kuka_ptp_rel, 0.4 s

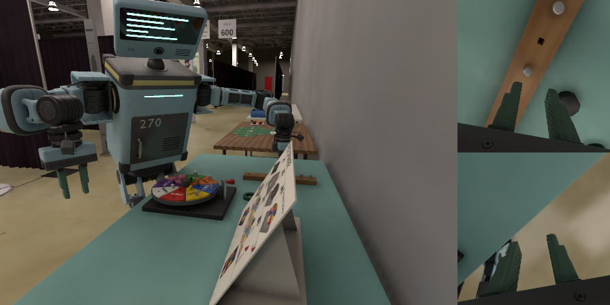R joints 101 75 -79 115 -92 92 32, 419 -393 170, 1 0 -100, 13 -99 0, 32. L joints 101 67 -93 102 83 -77 -94, 465 390 72, 0 0 -100, 76 -65 0, 30. Torso joints 447. Base. Camera 1121 -467 433, -74 62 -27, 64 77 0

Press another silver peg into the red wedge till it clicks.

R: PTP_REL {A1 0.07, A2 -0.01, A3 0.04, A4 0.05, A5 0.02, A6 0.07, A7 0.06}
L: PTP_REL {A1 -0.42, A2 1.16, A3 0.41, A4 -1.99, A5 0.48, A6 0.37, A7 -3.20}
